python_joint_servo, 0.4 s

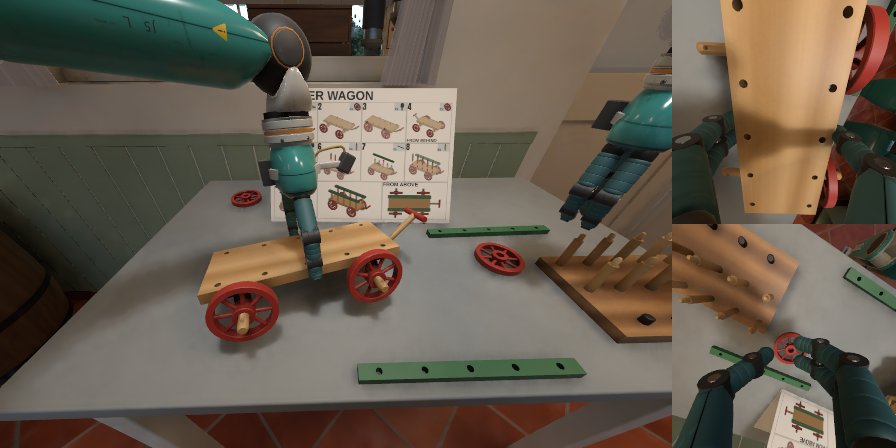R joints 90 82 -98 102 -83 64 97, 443 -368 882, 1 0 -100, -49 87 0, 21, tips 0 -20 146, 12 19 147, -12 18 147. L joints 81 30 -75 77 -89 83 -104, 448 26 826, -21 -7 -98, -94 -25 22, 98, tips 0 59 146, 12 -56 147, -12 -56 147. Torso joints 479. Base. Head -3 36. Camera 196 -5 1049, 81 -4 -58, -5 -100 0
right.servo_j([1.563, 1.430, -1.704, 1.782, -1.457, 1.123, 1.699])
right.gripper.move(0.021)
right.move_thumb(0.000, -0.020, 0.146)
right.move_index(0.012, 0.019, 0.147)
right.move_middle(-0.012, 0.018, 0.147)
left.servo_j([1.411, 0.521, -1.316, 1.343, -1.555, 1.443, -1.809])
left.gripper.move(0.098)
left.move_thumb(0.000, 0.059, 0.146)
left.move_index(0.012, -0.056, 0.147)
left.move_middle(-0.012, -0.056, 0.147)
torso.move(0.479)
base.move(0.000, 0.000, 0.000)
head.move(-0.051, 0.620)

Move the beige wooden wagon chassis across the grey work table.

right.move_index(0.012, 0.018, 0.147)
left.servo_j([1.412, 0.522, -1.315, 1.343, -1.553, 1.444, -1.809])
left.gripper.move(0.083)
left.move_thumb(0.000, 0.034, 0.146)
left.move_index(0.012, -0.033, 0.147)
left.move_middle(-0.012, -0.034, 0.147)
base.move(0.001, 0.004, -0.027)
head.move(-0.053, 0.619)
